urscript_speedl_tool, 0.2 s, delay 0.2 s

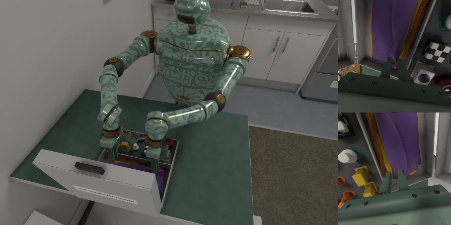R -219 739 507, -6 97 -24, -22 -24 -95, 18. L -45 739 463, -5 97 -24, 22 24 94, 18. Base. Camera 798, 1 69 73, 100 -1 0

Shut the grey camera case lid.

speedl(in_tool([-0.001, 0.020, -0.117, -0.12, 0.02, -0.01]), a=5) # right
rq_move(214) # right
speedl(in_tool([0.000, -0.020, -0.117, 0.11, -0.02, 0.01]), a=5) # left
rq_move(214) # left
set_base([0.000, 0.000, 0.00])
